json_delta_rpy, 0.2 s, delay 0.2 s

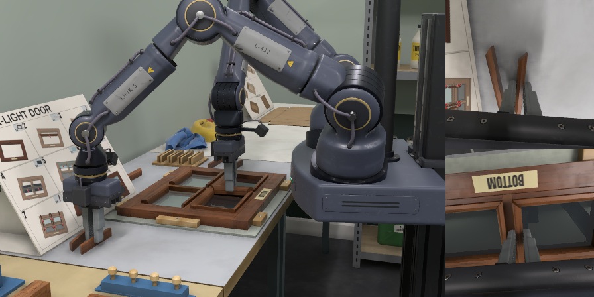R 330 -43 47, -3 3 -100, 21 98 2, 11. L 586 257 22, 0 0 -100, -96 28 0, 11. Base. Camera 200 1331 460, 11 -97 -22, -99 -11 -1

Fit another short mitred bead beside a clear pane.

{"right": {"position": {"x": 0.0, "y": 0.2, "z": -1.1}, "rotation": {"roll": 0.0, "pitch": -0.4, "yaw": 0.0}, "grip": 0.00}, "left": {"grip": 0.00}}
